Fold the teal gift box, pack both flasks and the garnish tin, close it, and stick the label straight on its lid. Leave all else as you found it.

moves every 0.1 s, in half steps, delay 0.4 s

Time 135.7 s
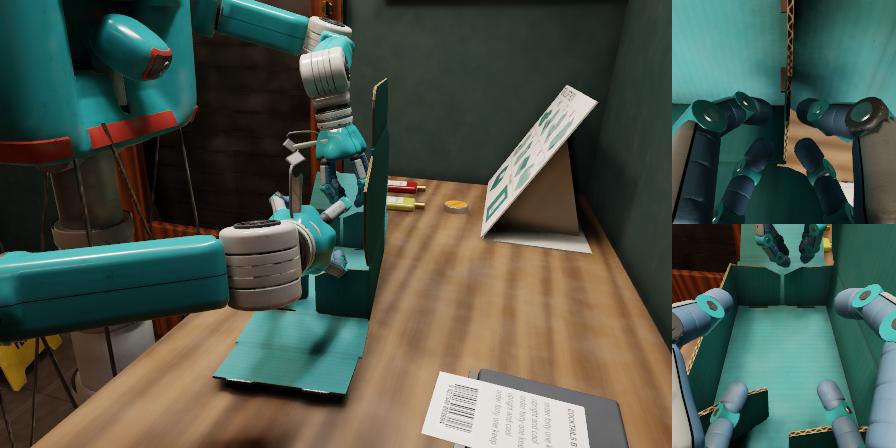C521 R491555389517524596568568471078t500452623i548500623m500543624r454500624e413537319 L502558438521598495443516580026t500520623i520500623m500481623r480500623e490496512

Rm500536490 L502464524484482520500t500506500i506500500m500494500r494500500
L504472528487478518500t500503500i503500500m500497500r497500500
Rm500536490 L505480534490476515500t500506500i506500500m500494500r494500500
Rm500536489 L505486538492474514500t500503500i504500500m500497500r497500500
Rm500537489 L506486540492472515500t500506500i507500500m500493500r493500500
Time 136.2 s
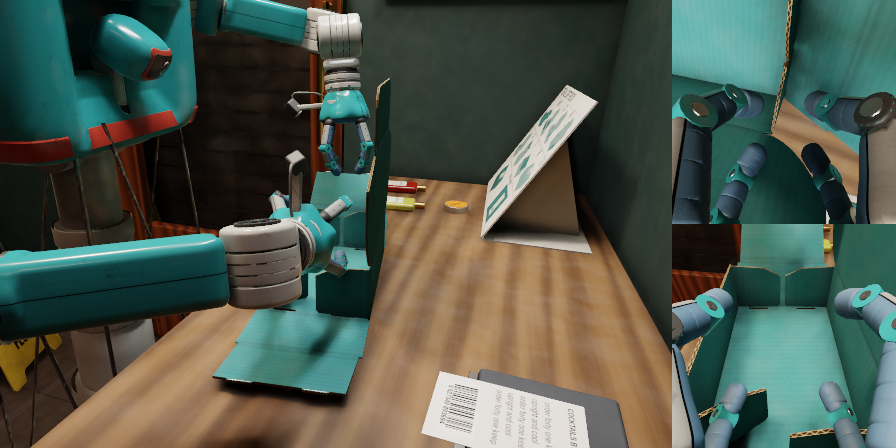C521 R491555389517524596568567471080t500452623i548500623m500545624r453500623e413537319 L501546443507598482431517570040t500527623i526500623m500473623r473500623e488490523

L506486540492470515500t500503500i503500500m500497500r497500500
L506488540492470515500t500506500i507500500m500493500r493500500
L506490540492470515500t500503500i503500500m500497500r497500500
Rm500537489 L509494541491470516500t500507500i507500500m500493500r493500500
L509502543489466517500t500503500i503500500m500497500r497500500
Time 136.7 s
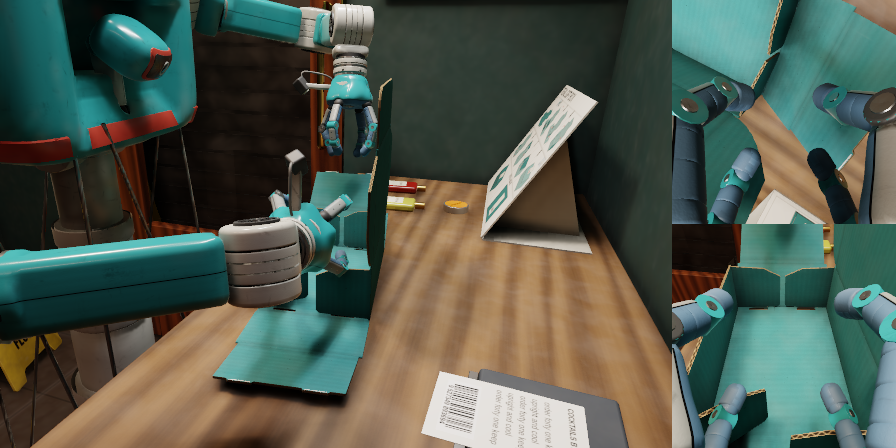C521 R491555389517524596568567471081t500452623i548500623m500547623r452500623e413537319 L501541454498596474414512549053t500534623i533500623m500467623r467500623e483489536

Rr463500489 L510518544486460521500t500507500i507500500m500493500r493500500
L511532546483456527500t500503500i504500500m500496500r497500500
L513542550480454529500t500507500i508500500m500492500r492500500
L514546551480452529500t500503500i504500500m500496500r496500500
Rr464500490 L514548551480450529500t500507500i507500500m500493500r492500500
